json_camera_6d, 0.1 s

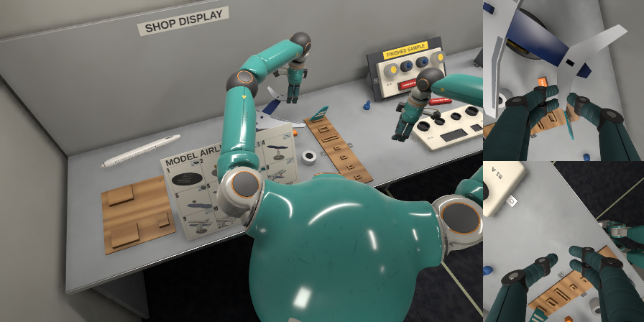R 566 -98 1050, 3 60 80, -35 75 -56, 17, tips 0 -17 145, 12 16 147, -12 17 146. L 199 -253 1165, 1 61 80, 9 -79 60, 10, tips 0 13 144, 12 -14 146, -12 -13 146. Base. Camera 930, -3 -60 -80
{"right": {"position": [0.566, -0.098, 1.050], "rotation": [0.937, 0.264, -0.231, -0.349, 0.752, -0.559], "gripper": 0.017, "thumb": [0.000, -0.017, 0.145], "index": [0.012, 0.016, 0.147], "middle": [-0.012, 0.017, 0.146]}, "left": {"position": [0.199, -0.253, 1.165], "rotation": [-0.996, -0.065, 0.061, 0.089, -0.792, 0.603], "gripper": 0.010, "thumb": [0.000, 0.013, 0.144], "index": [0.012, -0.014, 0.146], "middle": [-0.012, -0.013, 0.146]}, "base": [0.000, 0.000, 0.000]}

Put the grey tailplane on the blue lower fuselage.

{"right": {"position": [0.566, -0.098, 1.051], "rotation": [0.937, 0.264, -0.231, -0.349, 0.752, -0.559], "gripper": 0.017, "thumb": [0.000, -0.018, 0.146], "index": [0.012, 0.016, 0.147], "middle": [-0.012, 0.017, 0.147]}, "left": {"position": [0.199, -0.253, 1.166], "rotation": [-0.996, -0.060, 0.068, 0.089, -0.796, 0.599], "gripper": 0.000, "thumb": [0.000, -0.018, 0.125], "index": [0.012, 0.017, 0.129], "middle": [-0.012, 0.014, 0.131]}, "base": [0.000, 0.000, 0.000]}
